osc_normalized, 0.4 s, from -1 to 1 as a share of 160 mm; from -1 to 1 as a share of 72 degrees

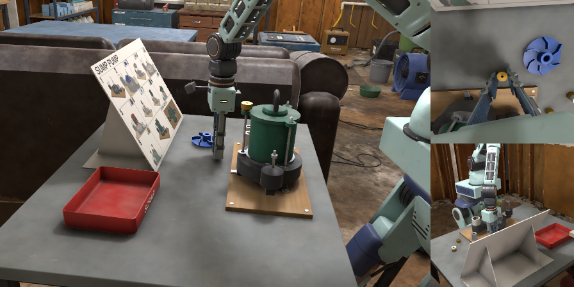R 448 -300 18, 0 -1 -100, 3 -100 1, 26. Base. Camera 572 711 481, -10 -91 -40, -99 9 5

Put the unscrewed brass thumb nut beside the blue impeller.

[0.000, -0.003, -0.020, -0.001, 0.000, -0.003, 0.41, 0.000, 0.000, 0.000]
